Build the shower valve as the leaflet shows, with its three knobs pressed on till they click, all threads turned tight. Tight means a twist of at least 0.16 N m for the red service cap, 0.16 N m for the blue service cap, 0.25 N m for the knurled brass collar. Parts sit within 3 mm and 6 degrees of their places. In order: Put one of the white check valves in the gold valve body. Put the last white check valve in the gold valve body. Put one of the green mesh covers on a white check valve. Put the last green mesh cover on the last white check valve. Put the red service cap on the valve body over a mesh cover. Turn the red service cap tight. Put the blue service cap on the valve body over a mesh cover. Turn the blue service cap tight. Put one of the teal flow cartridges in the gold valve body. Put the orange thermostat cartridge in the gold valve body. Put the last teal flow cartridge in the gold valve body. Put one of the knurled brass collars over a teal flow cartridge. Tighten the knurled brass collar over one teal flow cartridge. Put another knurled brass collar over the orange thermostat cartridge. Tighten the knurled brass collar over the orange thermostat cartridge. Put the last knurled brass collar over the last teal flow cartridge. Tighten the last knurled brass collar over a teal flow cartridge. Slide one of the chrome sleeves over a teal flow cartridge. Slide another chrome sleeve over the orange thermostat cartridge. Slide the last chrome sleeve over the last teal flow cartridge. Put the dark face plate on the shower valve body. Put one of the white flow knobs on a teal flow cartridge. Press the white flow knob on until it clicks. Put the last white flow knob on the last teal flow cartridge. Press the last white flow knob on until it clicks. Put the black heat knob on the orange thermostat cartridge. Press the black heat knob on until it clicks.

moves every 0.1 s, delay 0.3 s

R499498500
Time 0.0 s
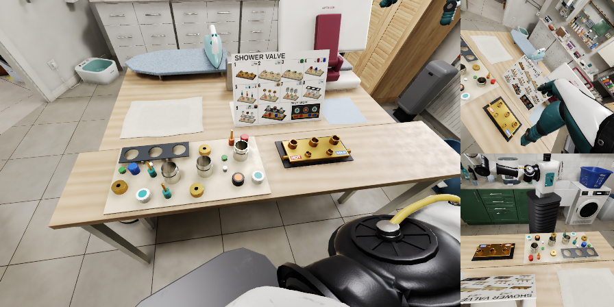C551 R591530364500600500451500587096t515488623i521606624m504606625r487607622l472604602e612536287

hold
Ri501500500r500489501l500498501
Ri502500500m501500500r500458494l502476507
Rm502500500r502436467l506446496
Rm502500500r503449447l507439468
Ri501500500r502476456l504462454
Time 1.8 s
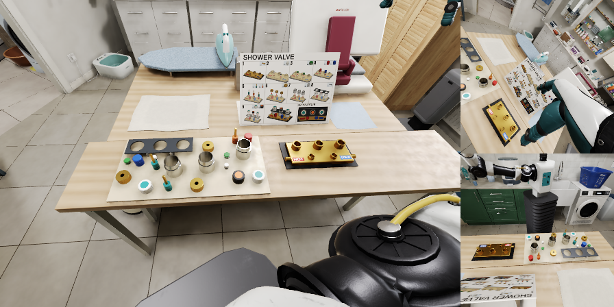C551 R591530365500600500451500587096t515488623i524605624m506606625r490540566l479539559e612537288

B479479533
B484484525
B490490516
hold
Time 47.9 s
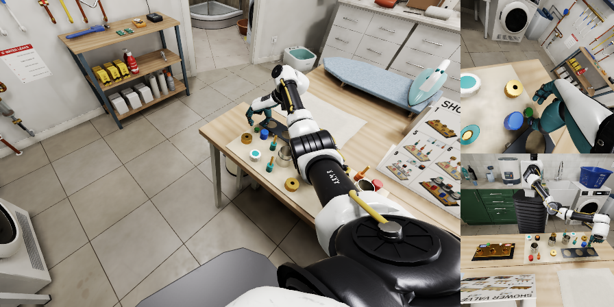C551 R533645407500600500403500526036t515521624i524572625m507572625r490540566l478539559e551593324

hold
R500504499500501500500t501504500i500498500m500498500
R501511500500502500500t501509498i500496499m500496499r500500498l501500499
R501515500t501504499i500498499m500498499r500500499l501500500
R500513499t500499500i501500500m499500500r500500501
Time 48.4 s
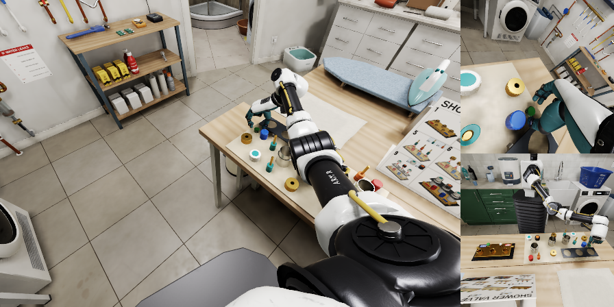C551 R533647406500600500403500526035t515521624i524572625m507572625r490540566l478539559e551593324

R499507498i500501501m500501501r500500501l500500501
hold
hold
Rt500505500i500494500m500495500
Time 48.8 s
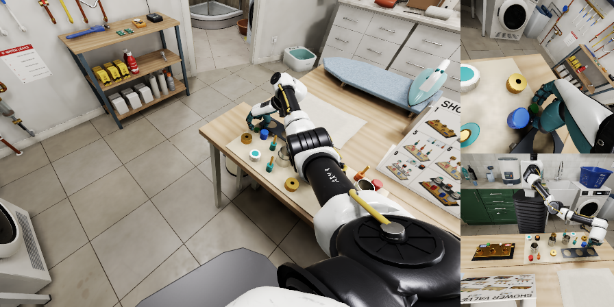C551 R533653407500600500404500528029t515526624i524570625m506569625r490540566l479539559e549591325

Rt500509500
Rt500504500i500494500m500494500
Rt500504500i500494500m500495500
Rt500499500i500498500m500499500
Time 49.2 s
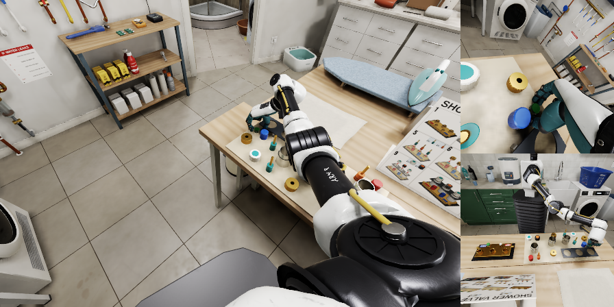C551 R533653407500600500404500528023t515528624i524566626m506566625r490540566l479539560e549591326

Rt501507498i499497498m500498498r500500499l500500499
Rt501514496i499495498m500496498r500500497l500500497
Rt502518494i499493497m500493497l501500497
Rt501516495i499492498r500500497
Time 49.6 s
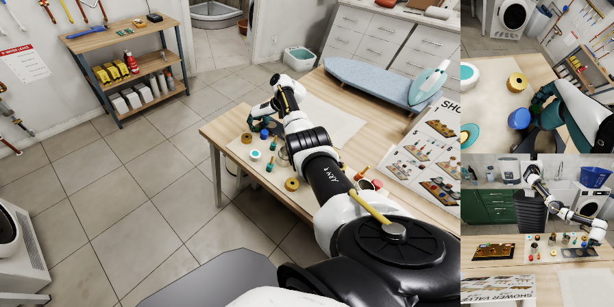C551 R533653407500600500404500528019t515529624i524563626m506563625r490540566l479539560e549591326

Rm499492497r500500497l501501498
Ri498491498l500500498
Rt502514496r500500497l500500498
Rr500500497l500500498
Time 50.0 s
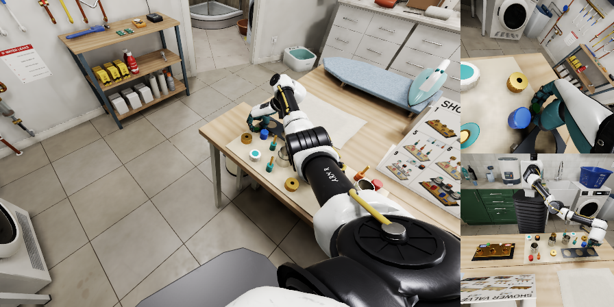C551 R533653407500600500404500528016t515532623i524563625m506563625r490540562l479540556e549591326

hold
Rt502515495m500493497r500501497l500501498
hold
R500498497
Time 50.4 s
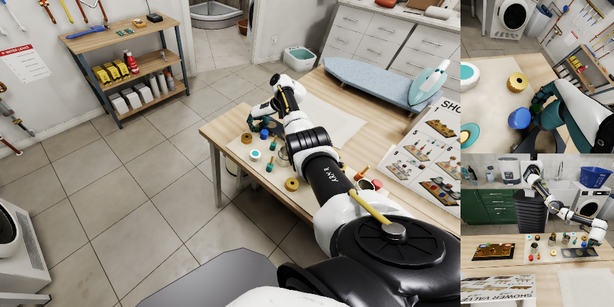C551 R533653407500600500404500528016t515532624i523563626m506563625r490540559l479540554e549591326

Rr500501499l500501498
hold
hold
R499492497r499501499
R499484497
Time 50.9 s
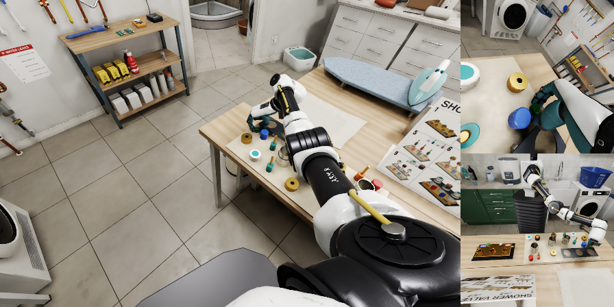C551 R533653407500600500404500528016t515532624i523563626m506563625r490541557l478541551e549591325

R499472497
R500461497
R500453492501502500500
R498452485500504500500
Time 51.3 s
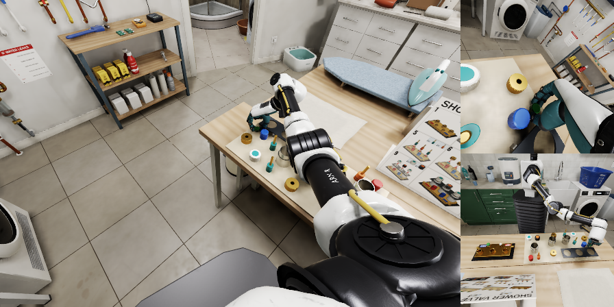C551 R533650407500600500404500528016t515532624i523563626m506563625r490542556l478542551e551593324

R497461475500507500500
R496472469500509501500
R496485470500509501500
R496493477499506501500
